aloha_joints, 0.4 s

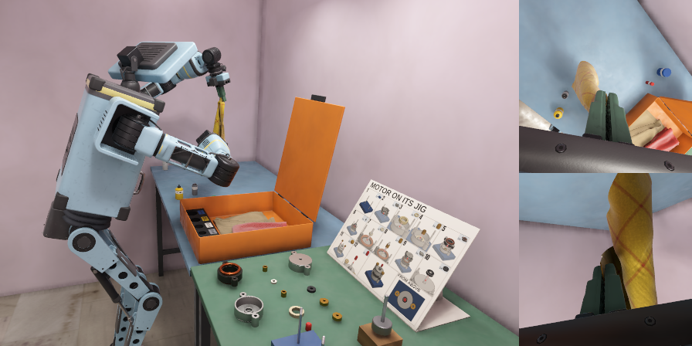R joints 84 12 -79 104 21 -51 49, 504 159 242, 58 71 -41, -78 63 -1, 2. L joints 135 37 -81 87 95 -105 -100, 536 223 484, 29 2 -96, 47 -87 13, 3. Torso joints 461. Base. Camera -108 -1475 642, 44 86 -28, 90 -44 5
[2.357, 0.654, -1.412, 1.520, 1.666, -1.835, -1.746, 0.03, 1.460, 0.202, -1.370, 1.821, 0.371, -0.885, 0.857, 0.02, 0.461, 0.000, 0.000, 0.000]

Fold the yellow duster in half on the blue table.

[2.362, 0.562, -1.416, 1.505, 1.682, -1.820, -1.695, 0.04, 1.436, 0.321, -1.351, 1.943, 0.367, -0.909, 0.867, 0.00, 0.461, 0.007, 0.028, 0.025]
